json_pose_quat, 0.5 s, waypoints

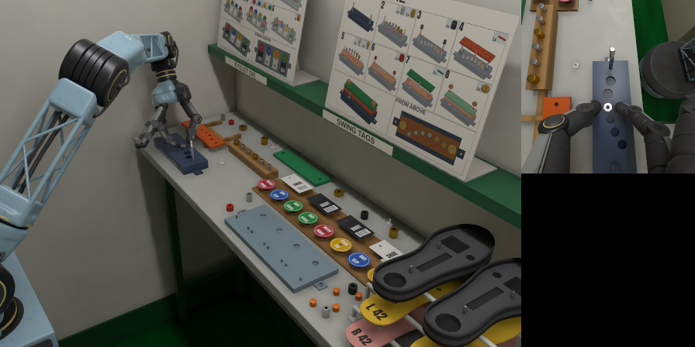R 708 298 61, -6 -47 -88, -99 14 -1, 22, tips 0 -24 176, 30 123 159, 0 22 178, -30 124 157. Base. Camera 68 -1015 783, 50 70 -51, 81 -58 -1
{"arm": {"position": [0.708, 0.298, 0.061], "rotation": [0.181, 0.635, -0.733, 0.163], "gripper": 0.022, "thumb": [0.000, -0.024, 0.176], "index": [0.030, 0.123, 0.159], "middle": [0.000, 0.022, 0.178], "ring": [-0.030, 0.124, 0.157]}, "base": [0.000, 0.000, 0.000]}

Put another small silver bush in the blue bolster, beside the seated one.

{"arm": {"position": [0.700, 0.208, 0.141], "rotation": [0.170, 0.438, -0.879, 0.084], "gripper": 0.023, "index": [0.030, 0.125, 0.157], "ring": [-0.030, 0.125, 0.157]}}
